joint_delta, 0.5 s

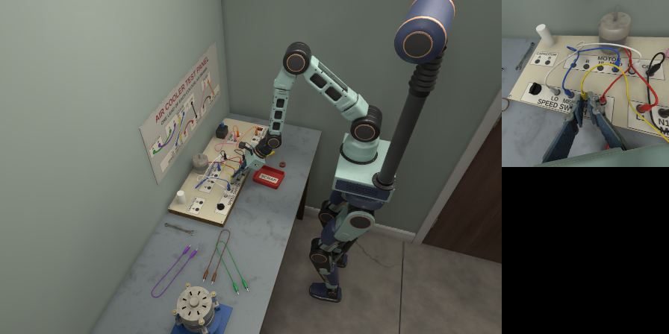R joints 1 46 11 129 -10 -31 -11, 528 127 64, 55 26 -79, 43 -90 0, 11. Torso joints 429. Base. Camera 92 1110 1245, 24 -65 -72, -95 -32 -2

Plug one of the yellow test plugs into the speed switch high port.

R496527493490500488495489 B500500500
